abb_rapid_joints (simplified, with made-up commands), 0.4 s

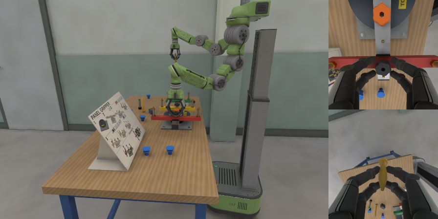R joints 26 49 54 10 121 147 -81, 604 -451 369, 0 0 -100, -100 7 0, 11, tips 19 -13 147, 18 14 147, -18 6 144, -18 -6 144. L joints 40 1 36 79 115 154 81, 407 471 141, 0 0 -100, -99 -11 0, 33, tips 19 24 146, 18 -25 146, -18 -25 147, -18 25 146. Torso joints 840. Base. Camera 171 1609 572, 25 -91 -33, -97 -25 -2
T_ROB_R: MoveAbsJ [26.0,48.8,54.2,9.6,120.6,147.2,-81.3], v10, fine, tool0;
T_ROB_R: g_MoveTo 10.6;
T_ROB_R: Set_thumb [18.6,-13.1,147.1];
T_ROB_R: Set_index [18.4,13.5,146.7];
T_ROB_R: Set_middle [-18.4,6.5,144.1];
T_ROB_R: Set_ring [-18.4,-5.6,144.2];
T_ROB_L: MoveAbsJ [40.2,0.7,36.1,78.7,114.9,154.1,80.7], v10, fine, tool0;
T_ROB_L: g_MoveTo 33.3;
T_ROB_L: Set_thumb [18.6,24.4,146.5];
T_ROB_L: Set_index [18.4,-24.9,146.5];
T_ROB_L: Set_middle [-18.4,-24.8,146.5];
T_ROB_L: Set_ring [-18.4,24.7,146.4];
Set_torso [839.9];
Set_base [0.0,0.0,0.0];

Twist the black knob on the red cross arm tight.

T_ROB_R: MoveAbsJ [26.0,48.8,54.2,9.6,120.5,147.2,-81.3], v10, fine, tool0;
T_ROB_R: g_MoveTo 0.0;
T_ROB_R: Set_thumb [18.6,-3.5,143.2];
T_ROB_R: Set_index [19.4,0.0,141.2];
T_ROB_R: Set_middle [-18.4,0.9,141.7];
T_ROB_R: Set_ring [-18.4,-0.1,141.7];
T_ROB_L: MoveAbsJ [40.2,6.3,24.6,86.8,108.3,161.2,127.7], v150, fine, tool0;
T_ROB_L: g_MoveTo 14.7;
T_ROB_L: Set_thumb [18.6,15.4,145.5];
T_ROB_L: Set_index [18.4,-14.6,145.0];
T_ROB_L: Set_middle [-18.4,-14.4,145.0];
T_ROB_L: Set_ring [-18.4,14.3,144.9];
Set_base [-0.1,0.2,0.0];
